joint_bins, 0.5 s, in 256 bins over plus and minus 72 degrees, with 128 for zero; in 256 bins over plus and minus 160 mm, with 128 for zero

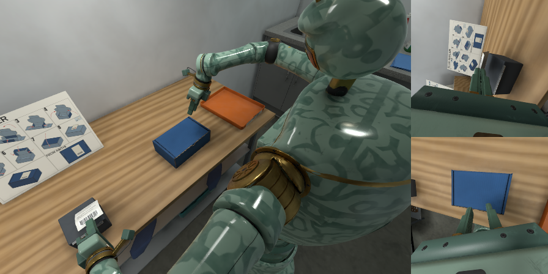R joints 95 20 -89 94 108 -87 82, 506 6 1023, 18 26 -95, 34 -92 -19, 30. L joints 39 100 -89 106 -80 -48 99, 404 529 950, 96 -11 -27, -27 2 -96, 0. Torso joints 348. Base. Camera 30 428 1551, 46 -49 -74, -72 -69 1

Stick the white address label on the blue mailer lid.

128 128 128 128 128 128 128 70 130 117 134 160 183 122 63 0 128 128 128 128
